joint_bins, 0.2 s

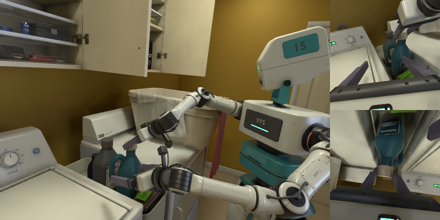R joints 107 -2 -127 51 -103 83 -77, 699 -189 146, 47 -61 -64, 78 63 -3, 54. L joints 64 15 -48 50 -79 49 -58, 719 -7 110, 42 -83 -37, -89 -45 0, 128. Torso joints 391. Camera 813 627 510, -31 -93 -22, -95 30 8

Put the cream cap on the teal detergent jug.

125 126 124 136 113 131 143 88 128 128 128 128 128 128 128 255 128
